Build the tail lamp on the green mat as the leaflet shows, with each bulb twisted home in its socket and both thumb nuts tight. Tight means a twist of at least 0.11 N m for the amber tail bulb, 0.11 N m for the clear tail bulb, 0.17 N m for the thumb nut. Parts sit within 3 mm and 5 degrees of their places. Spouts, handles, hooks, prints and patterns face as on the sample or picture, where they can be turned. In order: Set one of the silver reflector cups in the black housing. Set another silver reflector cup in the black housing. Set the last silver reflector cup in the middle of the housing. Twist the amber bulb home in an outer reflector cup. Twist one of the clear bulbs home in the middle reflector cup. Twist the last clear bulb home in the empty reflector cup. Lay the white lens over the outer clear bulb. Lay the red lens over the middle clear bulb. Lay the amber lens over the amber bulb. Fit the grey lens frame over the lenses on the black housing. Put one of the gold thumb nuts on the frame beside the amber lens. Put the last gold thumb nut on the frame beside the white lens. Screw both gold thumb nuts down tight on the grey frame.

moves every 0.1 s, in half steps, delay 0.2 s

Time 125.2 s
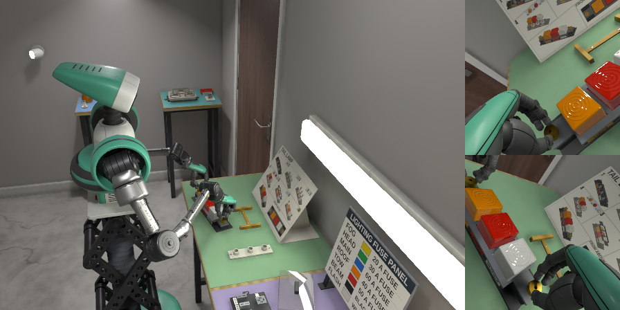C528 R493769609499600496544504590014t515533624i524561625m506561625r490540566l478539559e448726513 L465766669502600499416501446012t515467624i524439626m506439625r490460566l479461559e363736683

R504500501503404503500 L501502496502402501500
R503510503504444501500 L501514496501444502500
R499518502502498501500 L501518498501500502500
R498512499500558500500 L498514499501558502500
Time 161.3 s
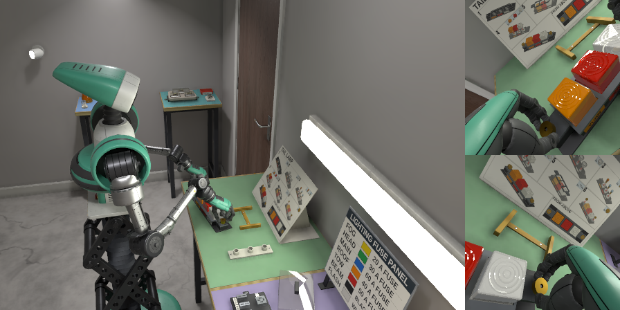C528 R492774609499600497598502518018t509531623i525562625m508566625r490542556l478542551e428742533 L465771669502600500402502482017t525469624i523435625m506440624r490459556l478459551e360724698

R501494498502460501500t499499499i500501499m500502499 L501494496500458500500t501501500i500498500m500499500
R500488500502482501500t500495500i500504500m500505500r500500501l500499501 L501488498500482500500t499504500i500495500m500495500r500500501l500501501
R499464502t503488500i500512500m499510500r500500502 L498466501t495511500i501491500m500488500r500500504l500500503
R500442500503500503500t505485501i499518501m499514501r501499506l501498505 L496442505498502499500t493515501i501486500m501482500r499500507l500501503
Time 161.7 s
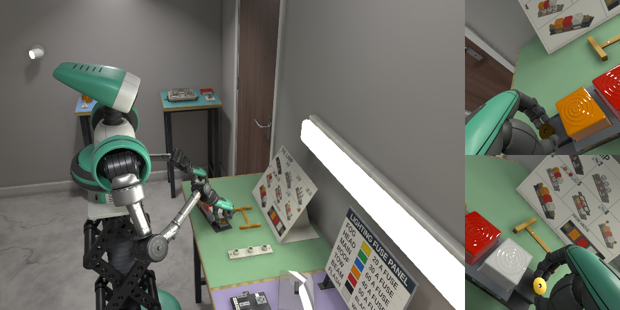C528 R492773608499600498587502549023t508528623i526565624m509568625r489542556l478541551e433738523 L465770668502600500415502448022t525472624i522432626m506436625r491460557l478459551e362734686

R507440492513506506500t505488501i498513501m498510500r501499504l501499504 L496440513487508496500t493512501i501490500l501502504
R516454482522512509500m498504500 L495456524476514491500t495507500m500493500r499500504l501502505e468468538
R521468473528516512500r500500502l500500502 L492468533472518488500r500500502
R524474469530516513500t501499500 L491474539470520487500r500500502l500500502
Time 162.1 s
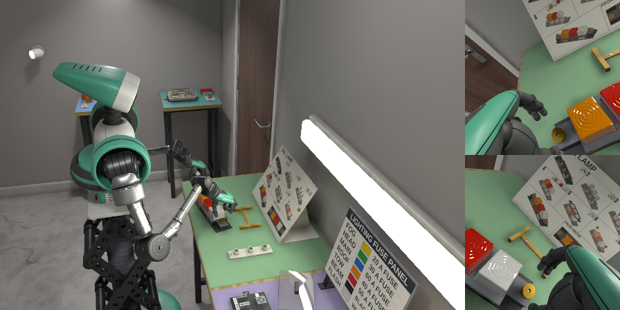C528 R493763607496600504588501547054t514513624i524582626m507582625r490541561l478540555e435737522 L465760670504600493413500450053t518487625i523419626m507419625r490460563l479461556e363733688

R525480466531516514500r500500502l500500502 L490478541469518486500l500500501
R527484464531516514500r500500502 L489484543469518486500t499500500r500500501l500500501
R528484462530516513500l501500502 L491486543470518487500
R527486464528516512500r500500502 L491486543471516485500e470464516
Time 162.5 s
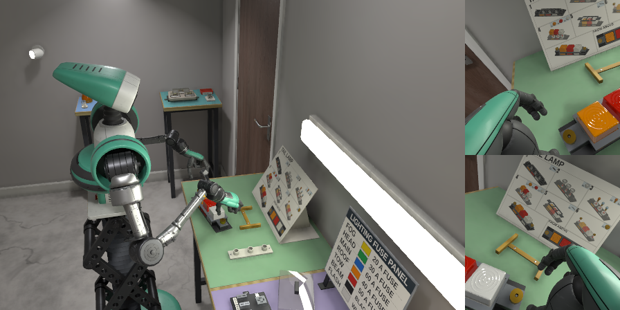C528 R498758602489596527593501536055t515512624i524582626m506582625r490541563l478539557e431737517 L463755677511595471407499463055t516488624i523418626m506418625r490460566l479461559e352724695

R519492477519510508500 L493490529480510490500e482476511
L497494512
hold
R500498500500500500500 L501500498
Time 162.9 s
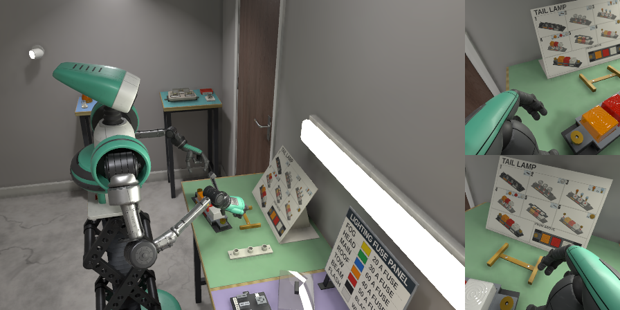C528 R502755596486589543596502528055t515512624i524582626m506582625r490541565l479539559e426736513 L461752684514588455404502472055t515488624i523418626m506418625r490460566l479461559e346717699

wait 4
L499500498
hold
hold
hold
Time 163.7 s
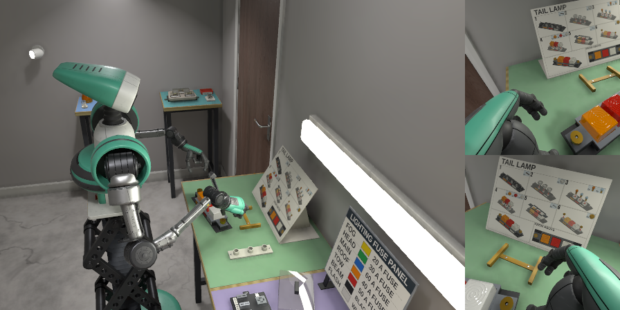C528 R502755596486589543596502528055t515512624i524582626m506582625r490541565l479539559e426736513 L461752684514588455404501472055t515488624i523418626m506418625r490460566l479461559e346717699

hold
hold
hold
hold
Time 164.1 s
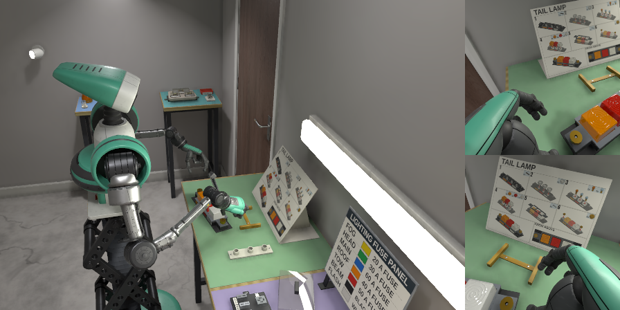C528 R502755596486589543596502528055t515512624i524582626m506582625r490541565l479539559e426736513 L461752684514588455404501472055t515488624i523418626m506418625r490460566l479461559e346717699

hold
hold
hold
hold
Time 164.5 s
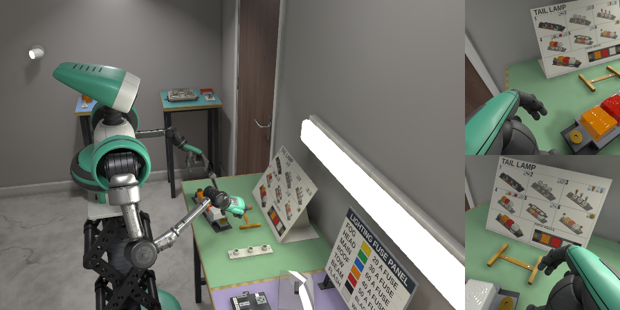C528 R502755596486589543596502528055t515512624i524582626m506582625r490541565l479539559e426736513 L461752684514588455404501472055t515488624i523418626m506418625r490460566l479461559e346717699

done
